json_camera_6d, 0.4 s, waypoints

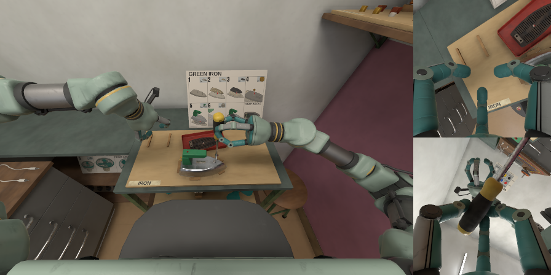R 38 -27 430, -99 -7 9, -11 76 -65, 21, tips 0 -28 146, 9 10 142, -10 10 142. L -198 -41 526, 2 22 97, 100 -3 -1, 40, tips 0 28 132, 24 -14 133, -24 -14 133. Base. Camera 561, 0 -67 -74
{"right": {"position": [0.038, -0.027, 0.430], "rotation": [0.028, 0.651, 0.758, -0.110, 0.756, -0.645], "gripper": 0.021, "thumb": [0.000, -0.028, 0.146], "index": [0.009, 0.010, 0.142], "middle": [-0.010, 0.010, 0.142]}, "left": {"position": [-0.198, -0.041, 0.526], "rotation": [-0.027, -0.974, 0.225, 0.999, -0.031, -0.012], "gripper": 0.040, "thumb": [0.000, 0.028, 0.132], "index": [0.024, -0.014, 0.133], "middle": [-0.024, -0.014, 0.133]}, "base": [0.000, 0.000, 0.000]}

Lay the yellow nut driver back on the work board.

{"right": {"position": [0.078, -0.022, 0.465], "rotation": [0.321, 0.376, 0.870, 0.177, 0.878, -0.445], "gripper": 0.007, "thumb": [0.000, 0.010, 0.123], "index": [0.003, -0.016, 0.130], "middle": [-0.005, -0.016, 0.131]}, "left": {"position": [-0.198, -0.041, 0.526], "rotation": [-0.028, -0.974, 0.225, 0.999, -0.032, -0.013], "gripper": 0.039, "thumb": [0.000, 0.028, 0.133], "index": [0.024, -0.014, 0.133], "middle": [-0.024, -0.013, 0.133]}, "base": [0.000, 0.000, 0.000]}
